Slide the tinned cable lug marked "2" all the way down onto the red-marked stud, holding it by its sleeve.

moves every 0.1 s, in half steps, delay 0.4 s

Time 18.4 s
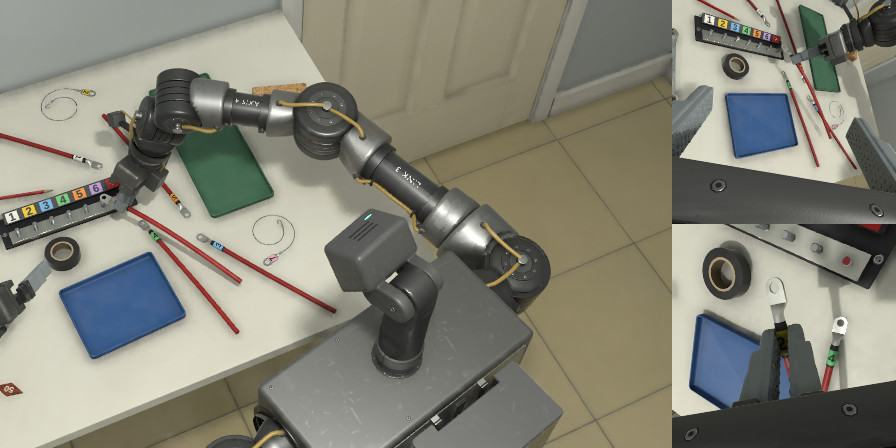C556 R427891521461590481544536582009e515826521 L402839452517554582590457510110e399834343

R497500501497502501500
hold
hold
hold
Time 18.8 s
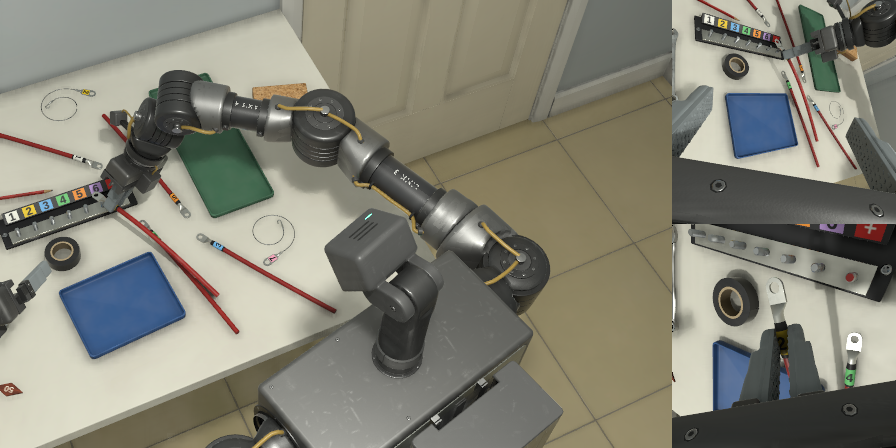C556 R423894523454587481552543573009e515830521 L402839452517554582590457510110e399834343

hold
hold
hold
R508502507
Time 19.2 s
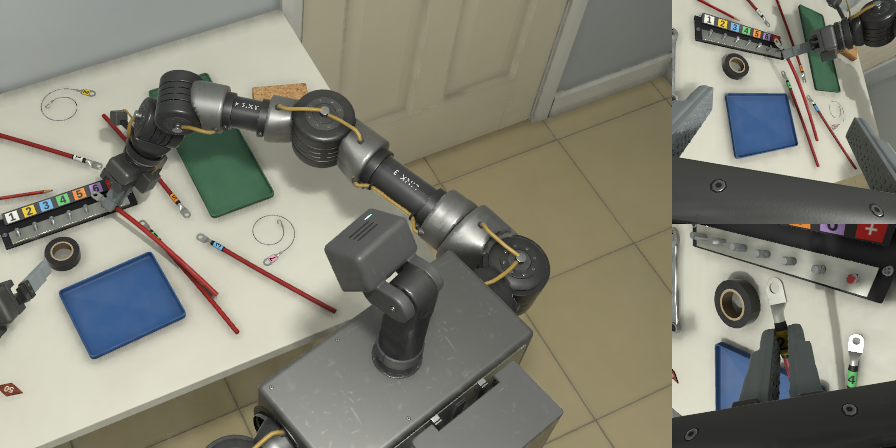C556 R422894523454587481552544573009e515831521 L402839452517554582590457510110e399834343

R517504517
R528510528
R532514533
R533524532
R528530528
R519534518
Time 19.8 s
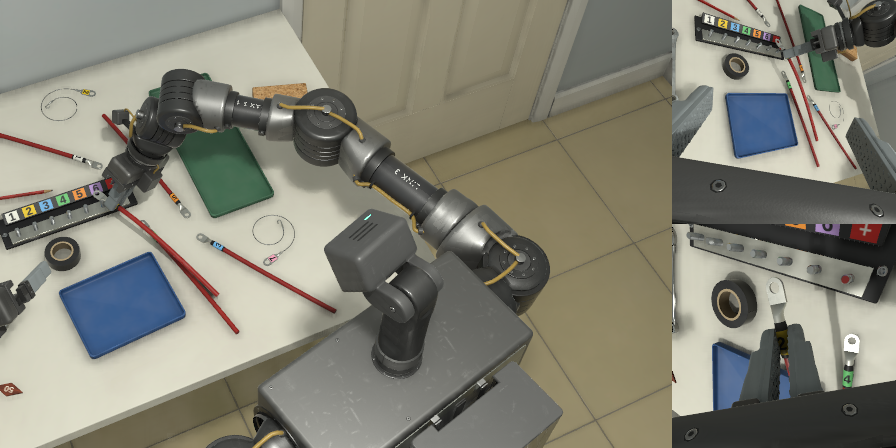C556 R424894524454587481552544573009e516831523 L402839452517554582590457510110e399834343

R509530510
R504522501
R500512500
hold
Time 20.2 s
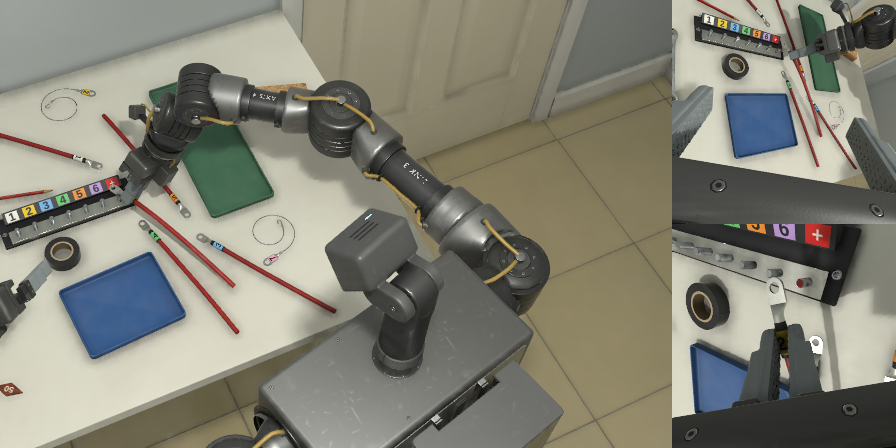C556 R430898530454587481552544573009e522834530 L402839452517554582590457510110e399834343

hold
hold
hold
R501502498
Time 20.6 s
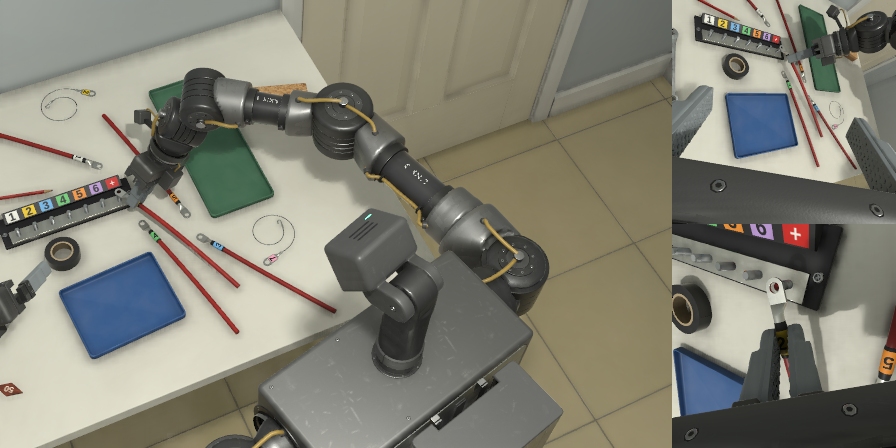C556 R431903531454587481552544573009e523837531 L402839452517554582590457510110e399834343

R499504497
R499506497
hold
R500502500
R500502500
R500504500
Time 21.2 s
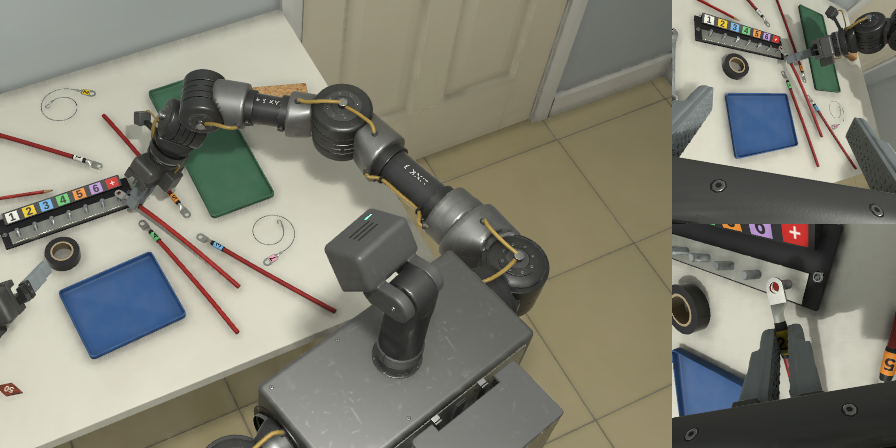C556 R431904531454587481552544573009e523837530 L402839452517554582590457510110e399834343

R501506498
R501510498
R500512500
R500510500
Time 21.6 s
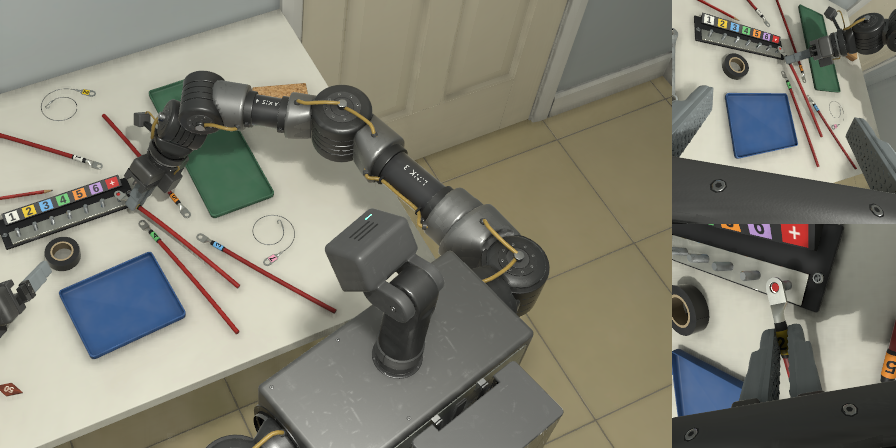C556 R431904531454587481552544573009e523838530 L402839452517554582590457510110e399834343

R500510500
R500510500
R501512498
R501510498
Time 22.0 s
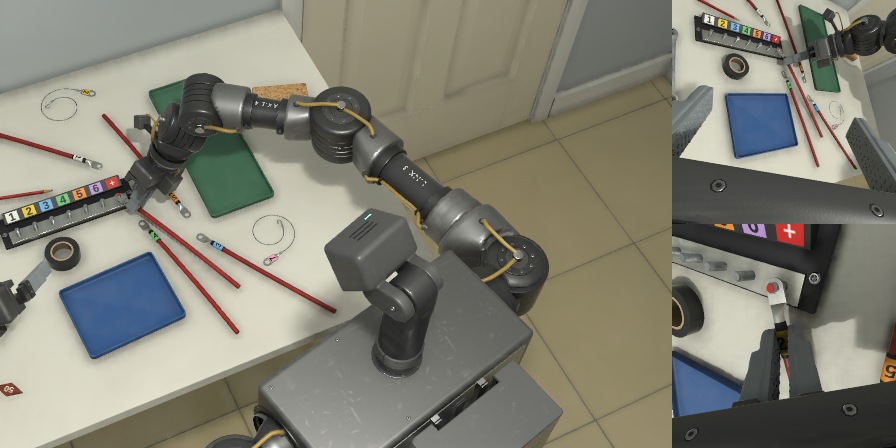C556 R431907531454587481553544573009e523839530 L402839452517554582590457510110e399834343

R500508500
R500508500
R500508500
R500500500
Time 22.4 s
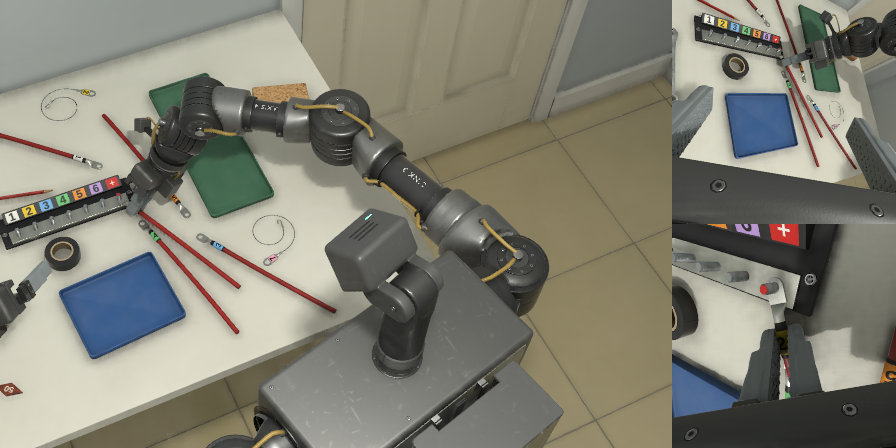C556 R431909531454587481553544573009e522840530 L402839452517554582590457510110e399834343

hold
hold
hold
hold
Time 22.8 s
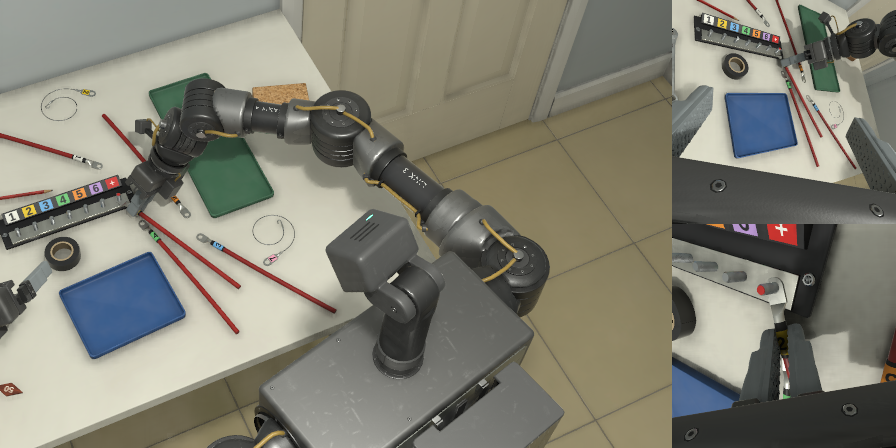C556 R431909531454587481552544573009e523841530 L402839452517554582590457510110e399834343

hold
R500500500500500500510
R500500500500500500509
hold
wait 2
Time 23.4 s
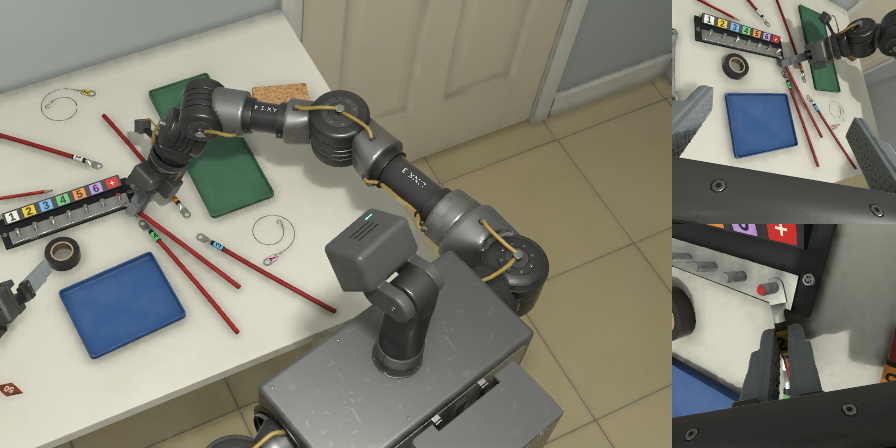C556 R431909531454587481553544573009e522841530 L402839452517554582590457510110e399834343

R504492501
R506482507500500500508
R508464512
R511448515500500500533
R511428517
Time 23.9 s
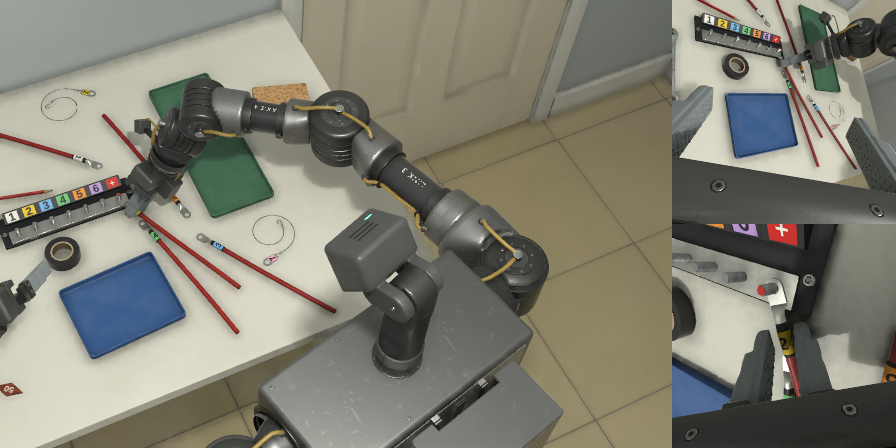C556 R430909531454587481553544573018e522841530 L402839452517554582590457510110e399834343

R511414515500500500520
R507410511
R502418505
R499432502
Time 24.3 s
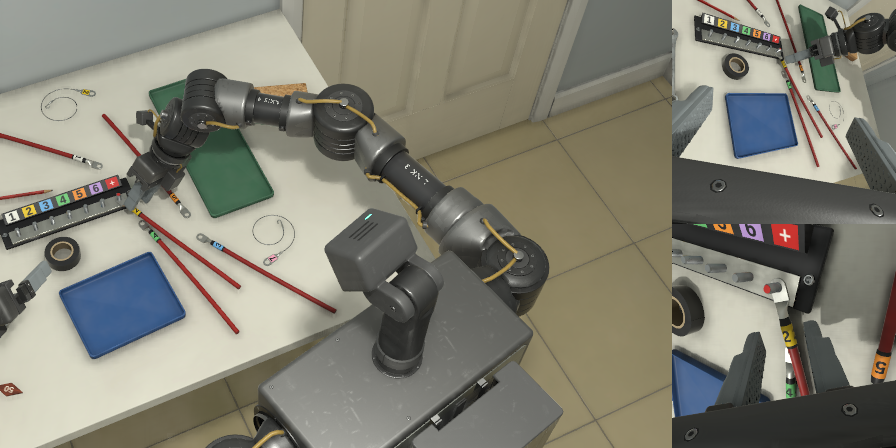C556 R432903533454587481553544573040e524837531 L402839452517554582590457510110e399834343

R498448499
R500470500
R499486502
hold
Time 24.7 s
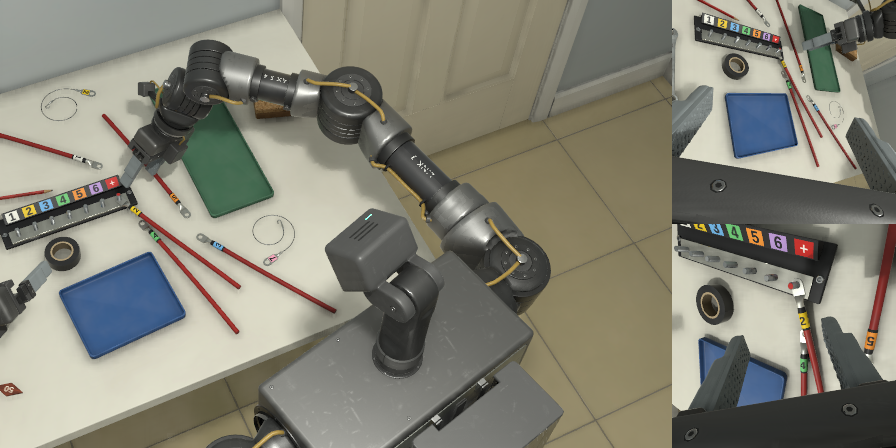C556 R433886535454587481553544573060e525826531 L402839452517554582590457510110e399834343

hold
hold
hold
hold
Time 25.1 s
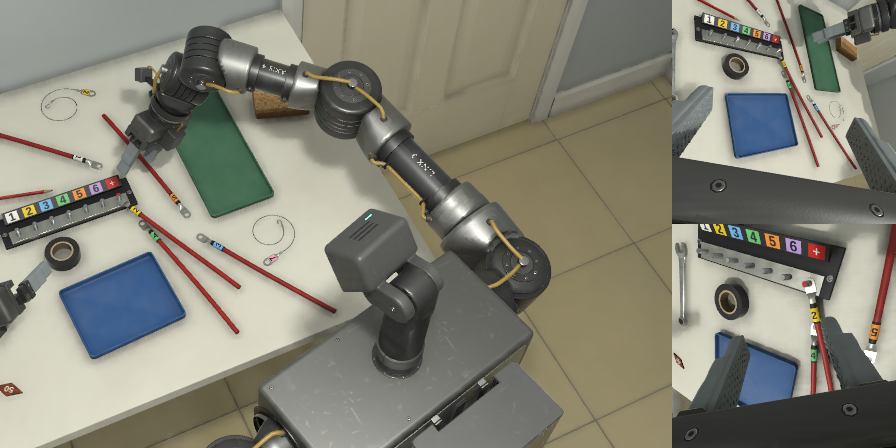C556 R433879535454587481553544573060e524822529 L402839452517554582590457510110e399834343

hold
hold
hold
hold
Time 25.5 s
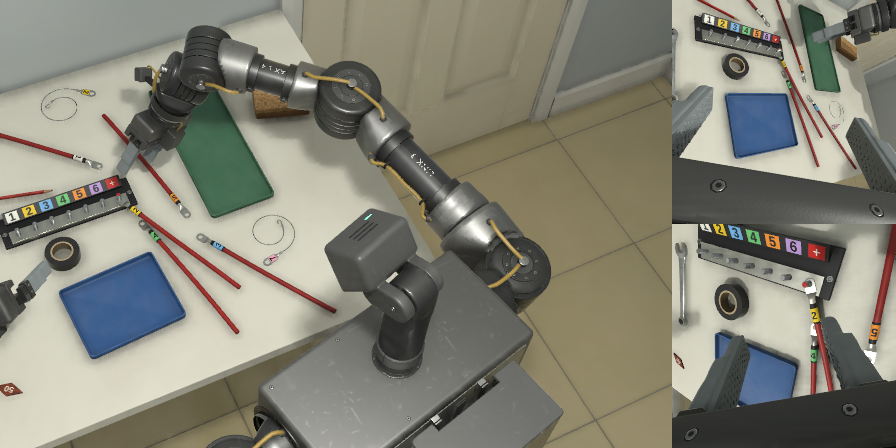C556 R433879535454587481553544573060e524822529 L402839452517554582590457510110e399834343

hold
hold
hold
hold
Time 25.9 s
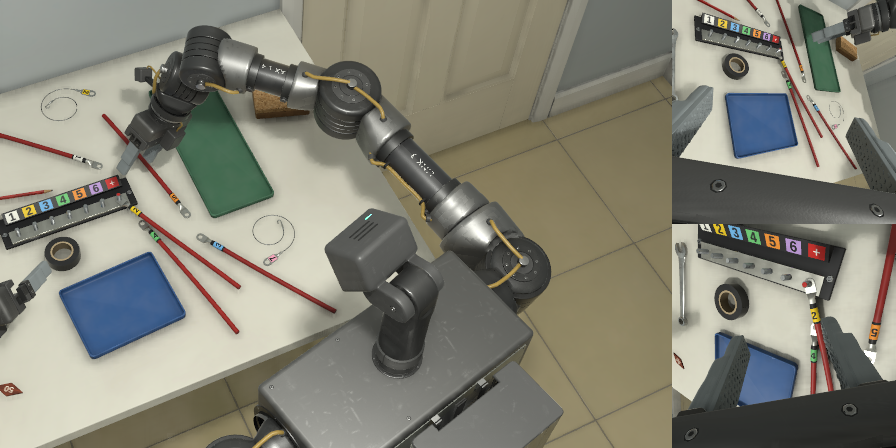C556 R433879535454587481553544573060e524822529 L402839452517554582590457510110e399834343

done
